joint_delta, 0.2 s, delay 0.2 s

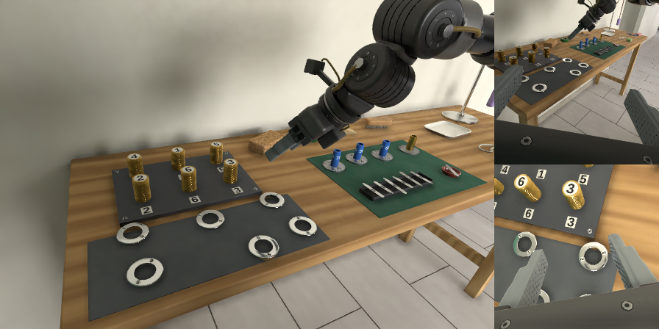R joints 50 89 -45 129 -69 -29 -36, 458 -526 138, 61 -16 -77, -32 -94 -7, 67. L joints 62 36 -48 89 -54 43 -134, 546 79 242, -17 -98 -7, -98 18 -12, 110. Torso joints 671. Camera 369 -23 394, 26 -82 -51, -94 -34 6

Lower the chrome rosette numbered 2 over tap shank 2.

R592381340411375407671500 L500500501501500500501500
